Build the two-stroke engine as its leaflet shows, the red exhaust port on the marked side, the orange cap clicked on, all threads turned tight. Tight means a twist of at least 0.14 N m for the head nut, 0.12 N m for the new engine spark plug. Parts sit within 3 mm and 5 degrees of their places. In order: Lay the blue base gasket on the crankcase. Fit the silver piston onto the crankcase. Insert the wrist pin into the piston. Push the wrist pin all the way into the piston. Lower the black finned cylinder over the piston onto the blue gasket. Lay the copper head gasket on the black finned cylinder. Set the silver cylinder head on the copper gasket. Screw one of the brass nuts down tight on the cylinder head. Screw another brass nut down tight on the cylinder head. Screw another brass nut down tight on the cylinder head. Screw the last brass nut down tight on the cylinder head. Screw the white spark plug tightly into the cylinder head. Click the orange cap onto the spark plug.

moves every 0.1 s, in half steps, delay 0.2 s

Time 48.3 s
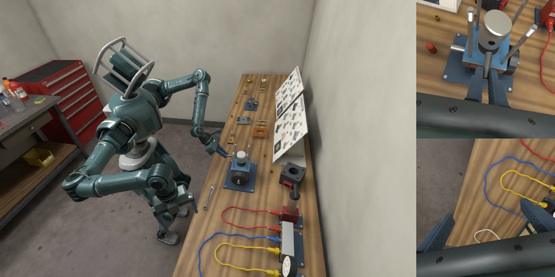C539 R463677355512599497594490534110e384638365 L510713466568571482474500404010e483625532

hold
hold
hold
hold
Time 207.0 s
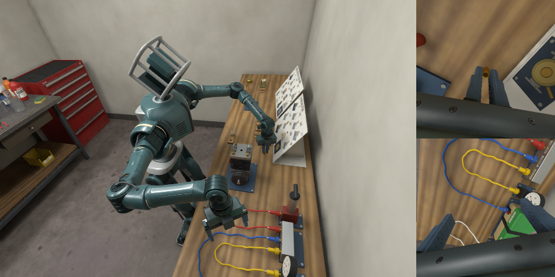C539 R505677340512599497594490532110e426638352 L571740497500600500599500510012e532660557

L468390468501422502500
L463402465500414500500
L462414461500410500500e500452487
L462426461501408502500e502456479
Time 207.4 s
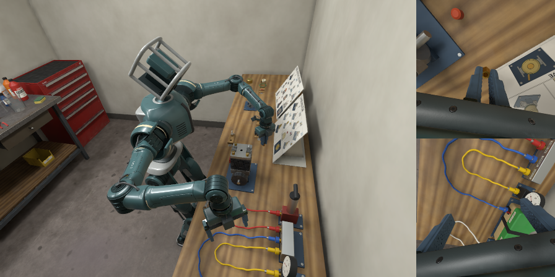C539 R505677340512599497594490532110e426638352 L566717492500600500585500552012e533649559

L464434461501408502500e502464477
L462442463501406502500e500466477
L462446463498406501500e499464475
L462454461498406501500e499466473
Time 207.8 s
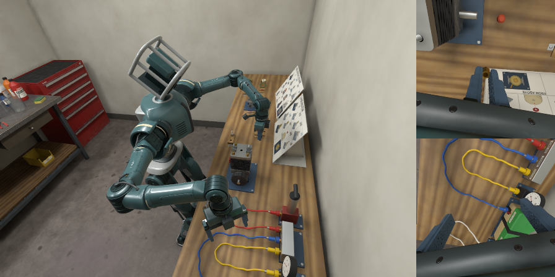C539 R505677340512599497594490532110e426638352 L558700484501600500533499594012e533640555

L464460461501406502500e498470471
L464468463501406502500e497472470
L464476463500408500500e497476470
L467492466500418500500e497482476
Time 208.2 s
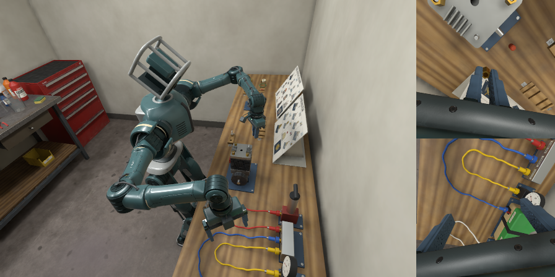C539 R505677340512599497594490532110e426638352 L549689476501600500465500594012e533632549

L471504471498430501500e499490475
L482512480498452501500e500496485
L489512491500472500500
L495508497500488500500
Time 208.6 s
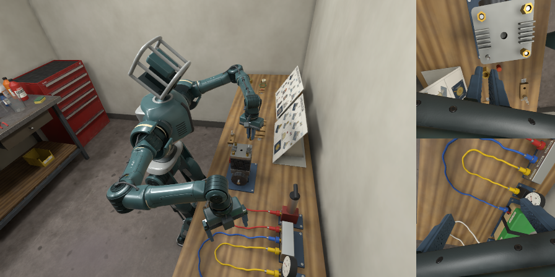C539 R505677340512599497594490532110e426638352 L542687468501600500417500556012e532628543

L499504498
hold
hold
L500506500
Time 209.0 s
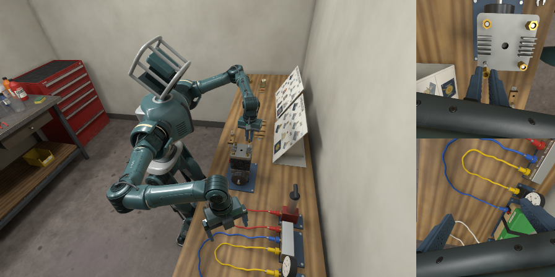C539 R505677340512599497594490532110e426638352 L541689467501600500411501545012e532628542

L500512500
L500516500502500501500
L500516500
L500516500
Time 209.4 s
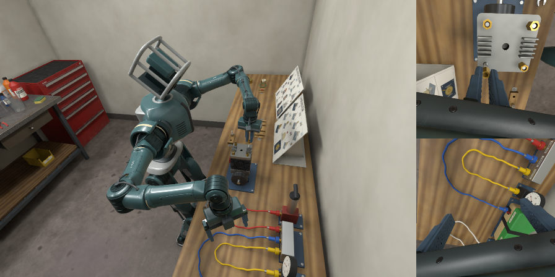C539 R505677340512599497594490532110e426638352 L541691467500600500411500545012e532629541

L500514500
L500512500
L500512500
L500510500
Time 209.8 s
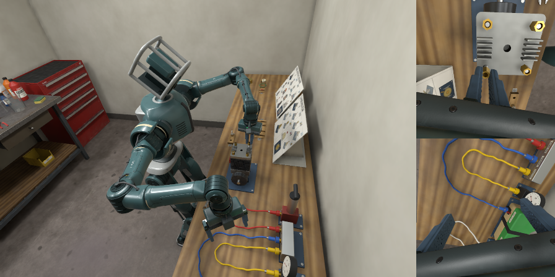C539 R505677340512599497594490532110e426638352 L541693467500600501411500545012e533630541

L500508500
hold
hold
L501502502500542500500
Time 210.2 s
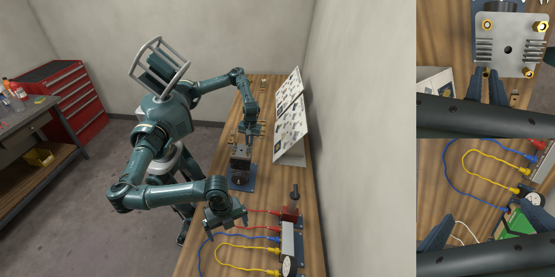C539 R505677340512599497594490532110e426638352 L541696467500600501411500545012e533631541

L501502502500586500500e501506504
L501502502500602500500
L502502499500604500500
L502502499500604500500
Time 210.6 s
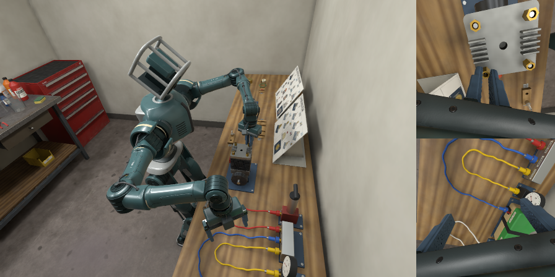C539 R505677340512599497594490532110e426638352 L541696467500600501429499570012e533632541

L502502499500606500500e502510499
L502502499500604500500
L502502499500604500500
L502502499500604500500e502508499
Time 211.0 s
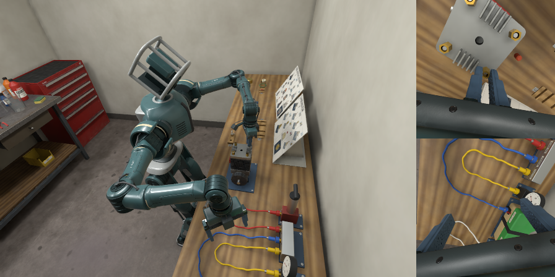C539 R505677340512599497594490532110e426638352 L541696467500600501499499600012e534635541

L502502499500604500500
L502502499500606500500
L501502498500604500500e501506502
L501502498500604500500
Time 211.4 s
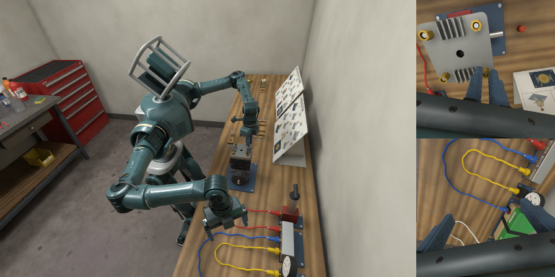C539 R505677340512599497594490532110e426637352 L541696467501600501569499572012e534637542

L501502498500604500500
L501502498500604500500e501508498
L499502498500604500500
L499502498500604500500
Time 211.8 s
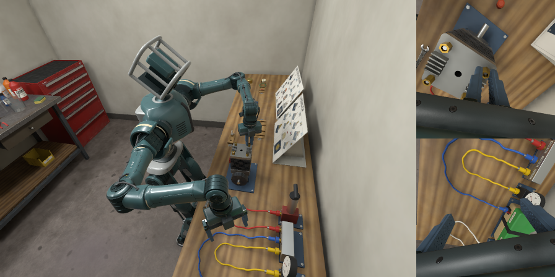C539 R505677340512599497594490532110e426638352 L541696467501600501600499502012e535639542

L499502498500604500500e501504496
L499502498500604500500
L499502498500604500500
L499502498501604502500e501506496
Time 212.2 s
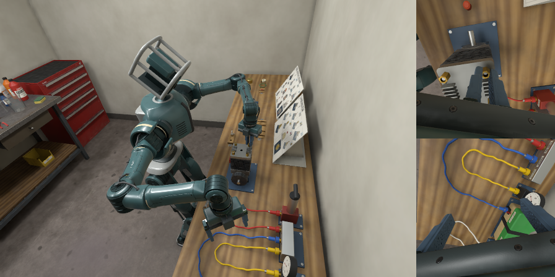C539 R505677340512599497594490532110e426638352 L541696467501600501573500432012e535640542

L498502499501606502500
L498502499500604500500
L498502499500606500500e501506502
L498502501500604500500
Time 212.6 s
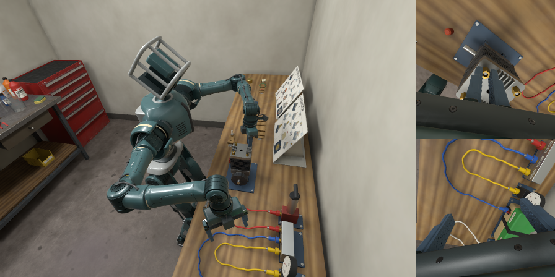C539 R505677340512599497594490532110e426638352 L541696467500600501504501400012e535642542

L498502501501604502500
L498500501501606502500e500502500
L498500501500596500500
L498500501500560500500
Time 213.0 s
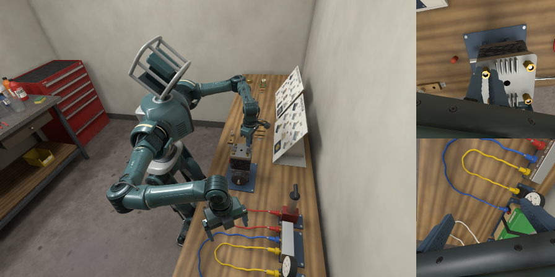C539 R505677340512599497594490532110e426638352 L541696467500600501432501427012e535643542

hold
hold
hold
L501500502500500500510
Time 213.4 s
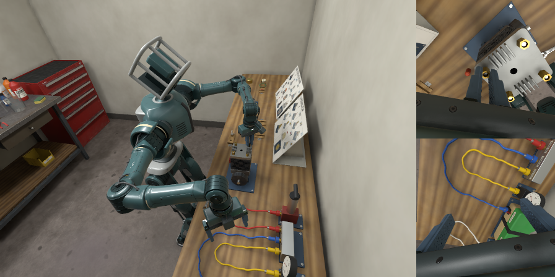C539 R505677340512599497594490532110e426638352 L541696467501600501406501465012e535643542

L501500502500500500508
hold
hold
hold
L500500500
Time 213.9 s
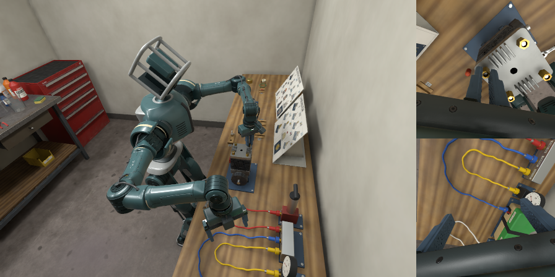C539 R505677340512599497594490532110e426638352 L541696467501600501406501466012e535644542

L499496498
L500486500
L500484500500476500500
L500492500500432500500
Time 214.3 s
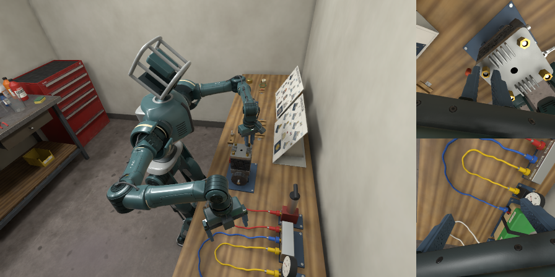C539 R505677340512599497594490532110e426638352 L541696467501600501406501466020e535643542

L500498500500404500500e499490498
L500500500500394500500
L500500500500392500500
L500500500500392500500e499492502
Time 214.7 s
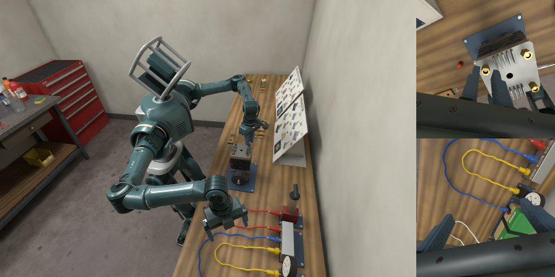C539 R505677340512599497594490532110e426638352 L541694467501600501429501430020e535642542

L500500500500392500500
L500500500500394500500
L500500500500392500500e499490496
L500500500500392500500
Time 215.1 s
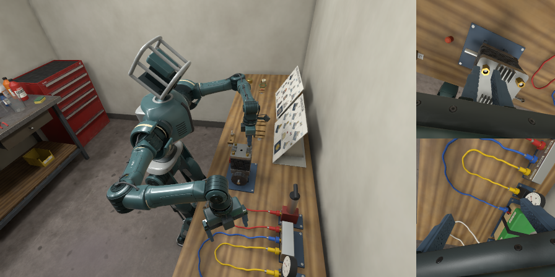C539 R505677340512599497594490532110e426638352 L541693467500600501501501400020e535640542

L500500500500394500500
L500500500500392500500e499492502
L500500500500392500500
L500500500502392499500
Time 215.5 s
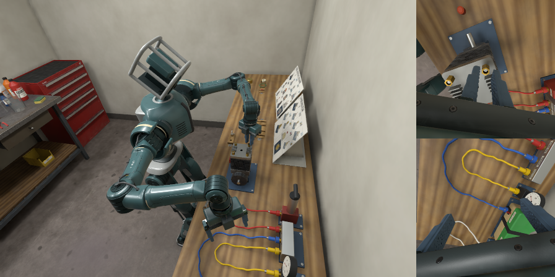C539 R505677340512599497594490532110e426638352 L541694467500600501579500439020e534638542

L500500500502394499500e498486499
L500500500499392498500
L500498500499392498500
L500500500500394500500
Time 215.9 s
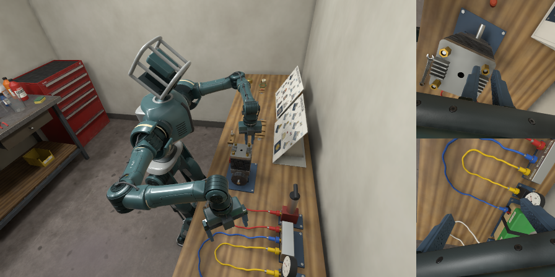C539 R505677340512599497594490532110e426638352 L541694467500600501600500505020e534637541

L500500500500392500500e498488499
L500500500500394500500
L500500500500394500500
L500500500499394498500e498486499
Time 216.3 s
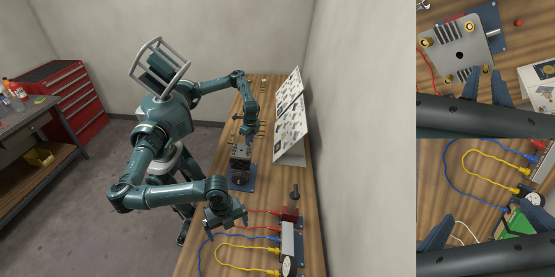C539 R505677340512599497594490532110e426638352 L541694467501600501565499576020e534635541

L500500500499392498500
L500500500500392500500
L500500500498394501500e496486501
L500500500499392498500
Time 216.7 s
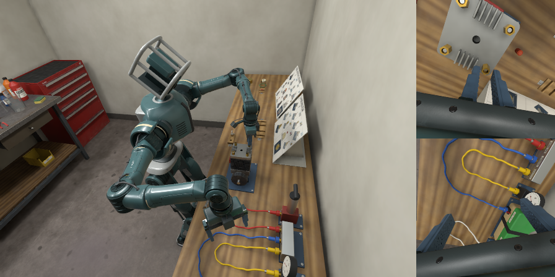C539 R505677340512599497594490532110e426638352 L541693467501600502490499600020e533632541

L500504500500416500500
L500512500500458500500
L501514502
hold
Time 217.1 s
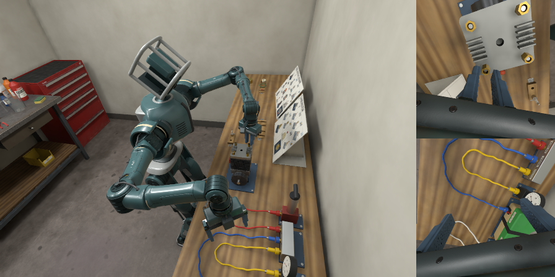C539 R505677340512599497594490532110e426638352 L541694467500600501426499567020e533630541

hold
L500500500500500500480
hold
hold
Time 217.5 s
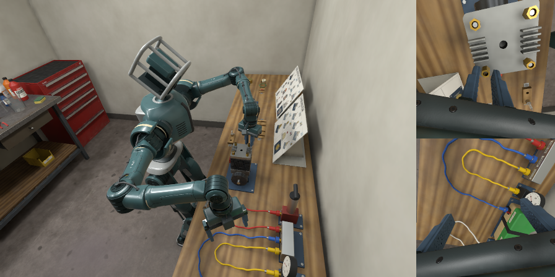C539 R505677340512599497594490532110e426638352 L541696467501600501423499564020e533631541

hold
hold
hold
L500500500500546500500
L500500500500590500500e502508501
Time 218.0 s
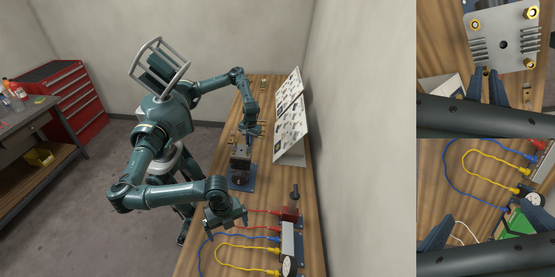C539 R505677340512599497594490532110e426638352 L541696467500600501423499564012e533631541

L500500500501606502500
L500500500501606502500
L500500500500608500500e501508504
L500500500500610500500
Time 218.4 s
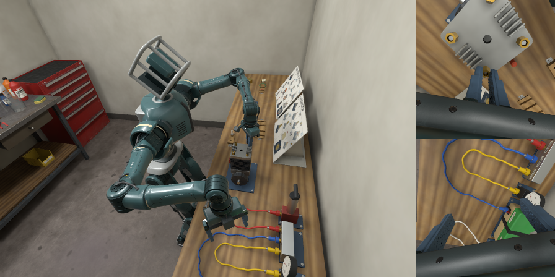C539 R505677340512599497594490532110e426637352 L541696467501600501475499597012e533632541

L500500500501608502500
L500498500501608502500e502510499
L500498500500608500500
L500498500500608500500
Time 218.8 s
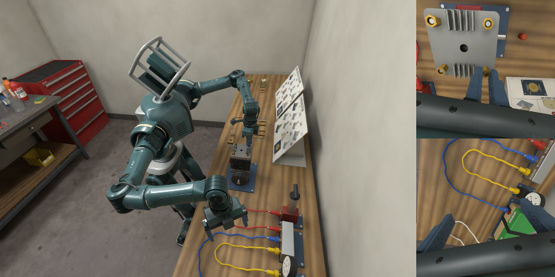C539 R505677340512599497594490532110e426638352 L541696467500600501553499585012e534635541

L500498500500608500500e501506498
L500498500500608500500
L500498500500608500500
L500498500500608500500e501504502
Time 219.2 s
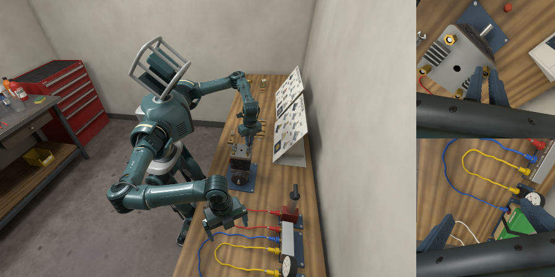C539 R505677340512599497594490532110e426638352 L541696467501600501599499511012e534638542

L501498502500610500500
L501498502500608500500
L501498502500608500500e501508498
L500498500500608500500
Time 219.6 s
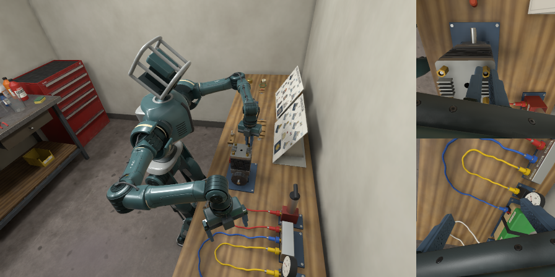C539 R505677340512599497594490532110e426638352 L541696467501600501576500435012e535640542

L500498500502606499500e501504496
L500498500502608499500
L500498500500608500500e500500500
L502498499501608502500
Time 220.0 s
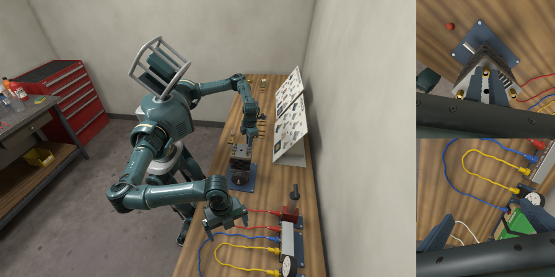C539 R505677340512599497594490532110e426638352 L541696467501600501516501401012e535641542

L502498499501606502500
L502498499500608500500
L500498500500608500500e500500500
L500498500500600500500
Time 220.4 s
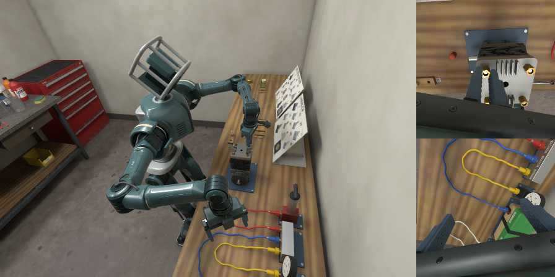C539 R505677340512599497594490532110e426638352 L541696467500600501440501420012e535642541

L500498500500562500500
L500498500500524500500
hold
hold
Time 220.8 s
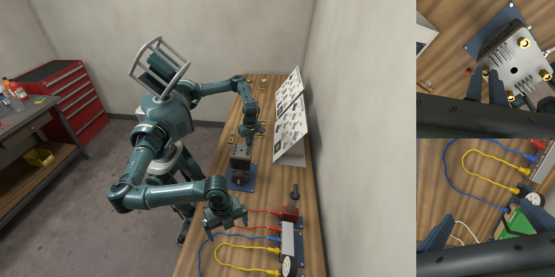C539 R505677340512599497594490532110e426638352 L541696467501600501406501466012e535643541

hold
hold
L500496500
hold
hold
L500496500500500500510
L500496500500500500508
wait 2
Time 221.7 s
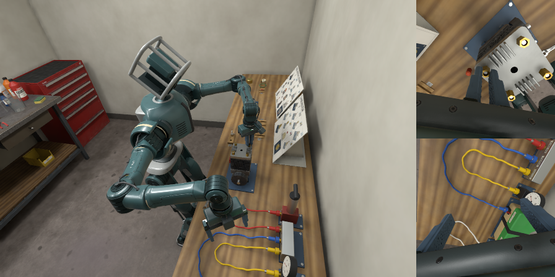C539 R505677340512599497594490532110e426638352 L541696467501600501406501467016e535643541

L500498500
L500490500
L500488500500474500500
L498494501500430500500
